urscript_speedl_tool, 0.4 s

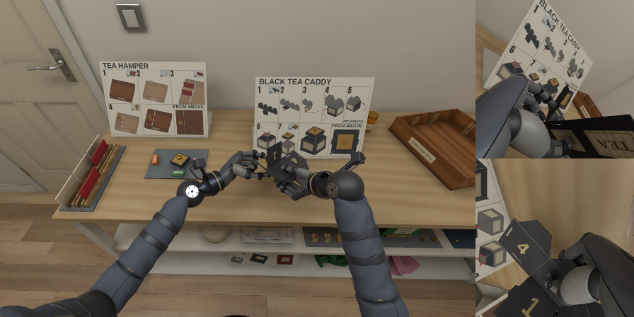R 139 511 420, -64 17 75, 25 97 0, 0, tips 16 43 123, 20 54 126, 3 50 124, -12 45 121, -28 49 110. L 80 476 404, 100 4 -7, -7 -1 -100, 31, tips 15 -15 124, 15 -79 125, 6 -44 74, -10 -40 66, -22 -39 60. Camera 641, 0 74 67, 100 0 0

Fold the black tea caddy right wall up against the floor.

speedl(in_tool([0.000, 0.000, 0.000, 0.00, 0.00, 0.00]), a=5) # right
rq_move(255) # right
set_thumb([0.000, 0.000, 0.000]) # right
set_index([0.000, 0.000, 0.000]) # right
set_middle([0.000, 0.000, 0.000]) # right
set_ring([0.000, 0.000, 0.000]) # right
set_little([0.000, 0.000, 0.000]) # right
speedl(in_tool([0.010, 0.007, 0.023, 0.00, 0.00, 0.00]), a=5) # left
rq_move(173) # left
set_thumb([0.000, 0.000, 0.000]) # left
set_index([0.000, 0.000, 0.000]) # left
set_middle([0.000, 0.000, 0.000]) # left
set_ring([0.000, 0.000, 0.000]) # left
set_little([0.000, 0.000, 0.000]) # left
